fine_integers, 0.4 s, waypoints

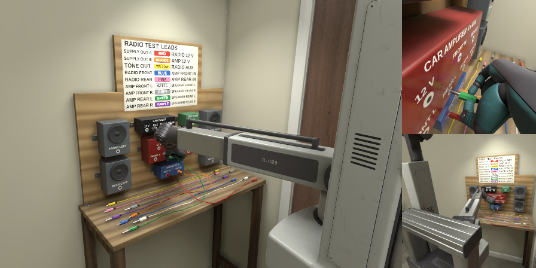R 811 146 1000, 48 10 -87, 19 -98 0, 0, tips 15 36 105, 19 57 103, 7 32 69, -8 28 63, -17 31 55. Base. Camera -273 644 1419, 83 -50 -24, -51 -86 2
81110,14646,99988,-29790,-2880,-7726,0,1537,3619,10500,1909,5713,10313,705,3233,6926,-810,2805,6307,-1693,3109,5511,0,0,0

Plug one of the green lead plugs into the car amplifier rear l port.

82888,15055,99887,-29778,-2903,-7732,0,2140,6121,8582,2440,3587,8560,705,3233,7026,-855,2818,6230,-1693,3109,5711,2,-1,0
